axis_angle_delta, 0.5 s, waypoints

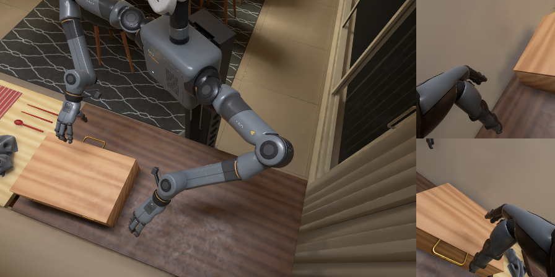R 494 -166 1064, 16 7 -98, 89 42 18, 96, tips 17 -13 122, 29 106 123, 6 107 125, -18 107 121. L 505 315 1054, 14 0 -99, -99 1 -14, 96, tips 17 13 122, 29 -102 125, 6 -107 125, -18 -107 121. Base. Camera 512 554 2074, -36 -28 -89, -72 69 8

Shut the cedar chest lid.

done
